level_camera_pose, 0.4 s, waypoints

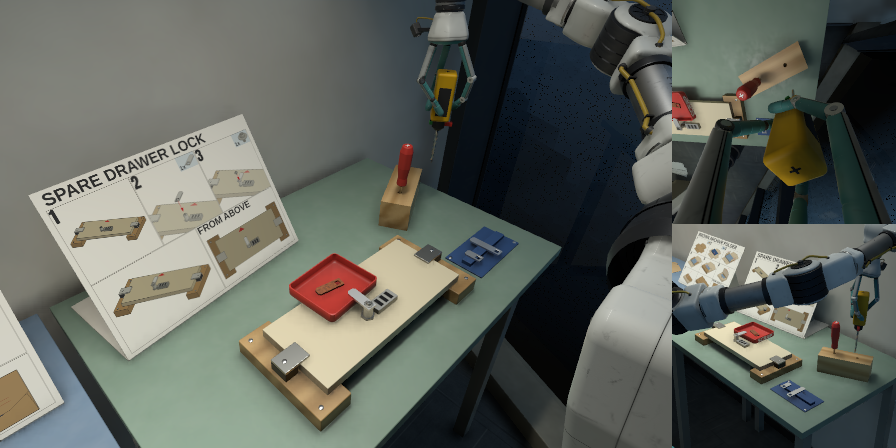R 251 368 947, 7 98 -18, 96 -2 28, 37, tips 0 -6 195, 18 -28 184, 17 30 189. Base. Camera 625, 2 58 81, 100 -3 0
R563592487507598482596498528037t500500500i500500500m500500500 B500500500

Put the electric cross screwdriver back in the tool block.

R549596492506598483598498521048t500528484i453512489m514452481
